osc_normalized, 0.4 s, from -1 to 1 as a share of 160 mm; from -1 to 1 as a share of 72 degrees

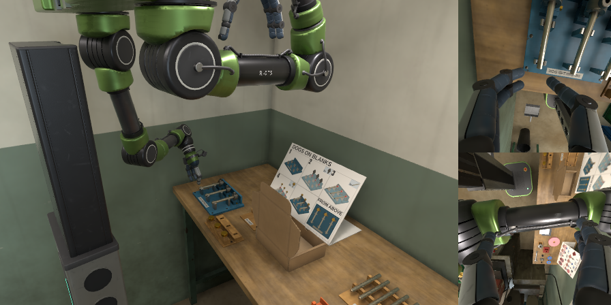R 261 -218 1630, 0 0 -100, 100 0 0, 126, tips 0 -75 146, 12 74 147, -12 74 147. L 459 401 948, 13 -1 -99, -7 -100 0, 35, tips 0 28 146, 12 -24 147, -12 -24 147. Base. Camera -189 -737 1642, 55 74 -39, 80 -60 0

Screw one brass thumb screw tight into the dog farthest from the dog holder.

[-0.001, -0.003, 0.000, 0.000, 0.000, 0.000, -1.00, 0.000, 0.000, 0.000, 0.000, 0.000, 0.000, 0.000, 0.000, 0.000, -0.104, -0.366, 0.043, -0.024, 0.031, 0.293, 0.47, 0.000, 0.000, 0.000, 0.000, 0.000, 0.000, 0.000, 0.000, 0.000, 0.000, 0.000, 0.000]
